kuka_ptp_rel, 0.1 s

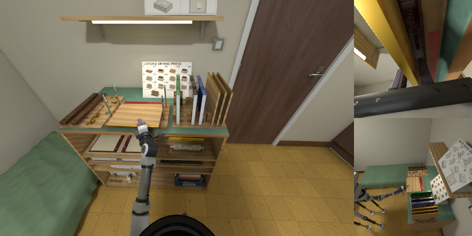R joints -82 23 74 117 21 -43 -129, 821 224 58, 91 42 -1, -1 0 -100, 24. Torso joints 609. Base. Head 0 39. Camera 256 0 552, 78 0 -63, 0 -100 0

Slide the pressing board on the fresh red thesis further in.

PTP_REL {A1 -1.83, A2 -0.68, A3 1.02, A4 0.97, A5 -0.74, A6 0.19, A7 1.15}
